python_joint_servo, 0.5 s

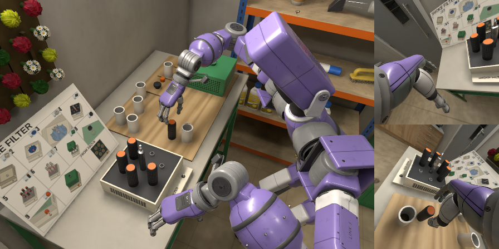R joints 140 72 -102 121 91 -55 11, 480 -205 130, 0 0 -100, 77 64 0, 56, tips 15 11 124, 24 82 125, 6 82 125, -10 40 66. L joints 124 68 -69 120 74 -87 50, 504 253 202, 0 0 -100, -100 0 0, 96, tips 15 12 123, 21 -106 124, 4 -106 125, -13 -107 122. Torso joints 364. Base. Camera 536 566 882, -11 -69 -72, -99 11 4
right.servo_j([2.442, 1.255, -1.783, 2.114, 1.589, -0.968, 0.198])
right.gripper.move(0.056)
right.move_thumb(0.015, 0.011, 0.124)
right.move_index(0.024, 0.082, 0.125)
right.move_middle(0.006, 0.082, 0.125)
right.move_ring(-0.010, 0.040, 0.066)
left.servo_j([2.163, 1.183, -1.206, 2.092, 1.288, -1.511, 0.878])
left.gripper.move(0.096)
left.move_thumb(0.015, 0.012, 0.123)
left.move_index(0.021, -0.106, 0.124)
left.move_middle(0.004, -0.106, 0.125)
left.move_ring(-0.013, -0.107, 0.122)
torso.move(0.364)
base.move(0.000, 0.000, 0.000)

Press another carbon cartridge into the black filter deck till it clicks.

right.servo_j([2.386, 1.260, -1.802, 2.123, 1.529, -0.917, 0.207])
right.gripper.move(0.045)
right.move_thumb(0.015, 0.017, 0.124)
right.move_index(0.024, 0.076, 0.125)
right.move_middle(0.007, 0.076, 0.125)
right.move_ring(-0.010, 0.041, 0.065)
